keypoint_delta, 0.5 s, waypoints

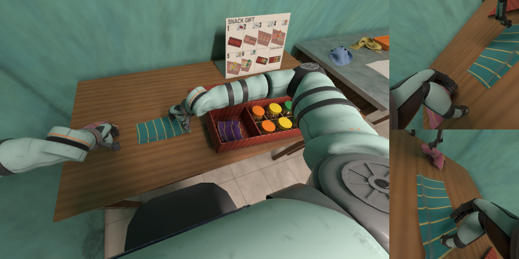R -56 478 325, 1 100 0, -82 0 57, 40, tips 12 13 105, 18 66 106, 3 65 105. L -279 451 215, 0 100 0, 25 0 -97, 40, tips 13 -13 105, 18 -66 106, 4 -65 105. Base. Head -17 52. Camera 543, 4 86 51, 100 -4 0

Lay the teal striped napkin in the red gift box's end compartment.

R455513502513500531483499467t500499500i500500500m500500500 L424488468509500497493500501t500500500i500500500m500500500 B500500500
